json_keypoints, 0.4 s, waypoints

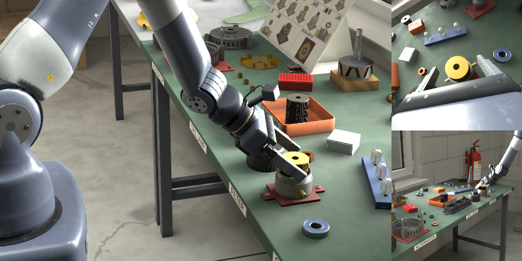R 581 107 72, 74 -22 -64, -29 -96 -1, 96. Camera 121 -892 649, 23 87 -43, 97 -26 0
{"arm": {"points": [491.8, 133.5, 148.2, 597.4, 162.4, 72.2, 563.7, 51.6, 71.6]}}

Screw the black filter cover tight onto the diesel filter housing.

{"arm": {"points": [486.1, 146.6, 203.0, 587.6, 173.1, 120.8, 549.3, 63.8, 119.8]}}
